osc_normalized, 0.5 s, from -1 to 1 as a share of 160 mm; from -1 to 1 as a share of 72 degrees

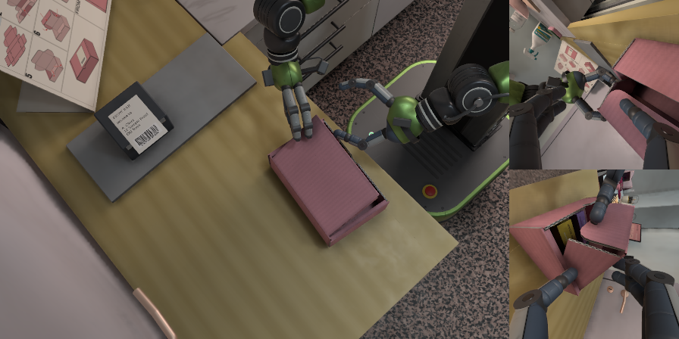R 514 -84 991, 44 81 -40, 10 39 91, 48, tips 0 -32 145, 12 32 146, -12 33 146. L 424 -51 1011, 53 -82 -20, 65 55 -53, 77, tips 0 46 146, 12 -48 147, -12 -48 147. Base. Camera 773 222 1996, -13 -29 -95, -76 65 -9

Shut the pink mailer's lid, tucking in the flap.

[0.000, 0.000, 0.000, 0.000, 0.000, 0.000, -0.19, 0.000, -0.013, 0.000, 0.000, 0.000, 0.000, 0.000, 0.000, 0.000, 0.007, 0.001, -0.010, 0.000, -0.002, -0.007, -0.33, 0.000, 0.021, -0.007, 0.000, 0.000, 0.000, 0.000, 0.000, 0.000, 0.000, 0.000, 0.000]
